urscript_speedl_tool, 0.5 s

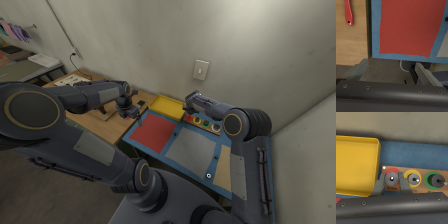R 165 615 535, 13 91 40, 95 0 -31, 28. L -204 515 380, 0 100 0, 88 0 -47, 110. Base. Camera 1541, 0 76 66, 100 0 0

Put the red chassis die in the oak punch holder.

speedl(in_tool([-0.011, 0.000, 0.024, 0.00, 0.00, 0.00]), a=5) # right
rq_move(255) # right
speedl(in_tool([0.000, 0.000, 0.000, 0.00, 0.00, 0.00]), a=5) # left
rq_move(0) # left
set_base([0.000, 0.000, 0.000])
